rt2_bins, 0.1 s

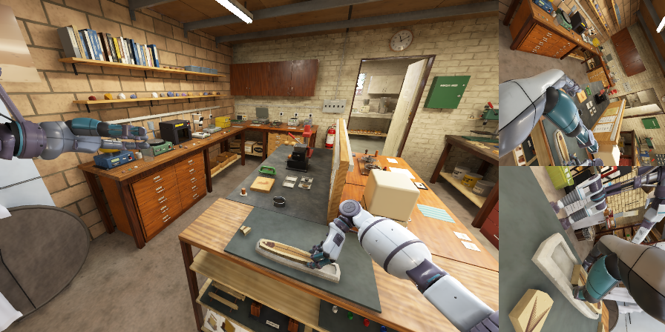R 694 -180 53, 18 58 -79, -95 31 1, 28, tips 21 24 153, 22 89 154, 9 56 78. L 532 336 591, 55 -82 -14, -75 -57 35, 119, tips 21 14 152, 30 -130 154, 6 -130 154. Camera 126 11 700, 91 11 -39, 12 -99 0

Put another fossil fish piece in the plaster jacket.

0 128 128 130 128 128 128 195 128 127 128 128 128 128 128 128 128 128 128 128 128 128 128 0 128 128 128 128 128 128 128 128 128
